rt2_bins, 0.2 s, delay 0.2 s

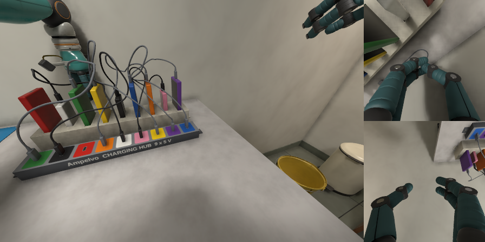R 501 -281 283, 72 26 -64, -34 94 0, 47, tips 0 -33 145, 12 31 147, -12 31 147. L 617 328 88, 0 -1 -100, 42 91 -1, 0, tips 0 1 142, 12 -1 145, -12 -1 145. Base. Head 0 33. Camera 197 0 258, 84 0 -54, 0 -100 0

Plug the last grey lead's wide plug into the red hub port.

0 128 128 128 128 128 128 160 128 128 128 128 128 128 128 128 128 128 127 124 128 128 128 255 128 128 128 128 128 128 128 128 128 128 128 128 128 128
